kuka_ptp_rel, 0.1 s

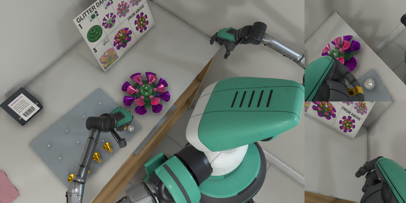R joints 104 103 -65 138 -92 80 -143, 387 -331 1033, -1 -1 -100, 100 -1 -1, 52, tips 15 1 125, 15 92 126, 6 43 74, -10 40 66, -22 39 59. L joints 127 85 -117 133 113 -57 -41, 363 182 901, 1 0 -100, -15 99 0, 1, tips 15 -35 124, 16 -59 125, 6 -44 71, -10 -41 63, -21 -39 57. Torso joints 189. Camera 27 384 1938, 31 -32 -89, -59 -80 8

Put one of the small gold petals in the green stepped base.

R: PTP_REL {A1 0.03, A2 0.04, A3 0.03, A4 0.05, A5 0.03, A6 0.01, A7 0.01}
L: PTP_REL {A1 -1.34, A2 -7.05, A3 1.17, A4 -3.13, A5 -0.08, A6 2.66, A7 2.14}
L: GRIP(0.0)
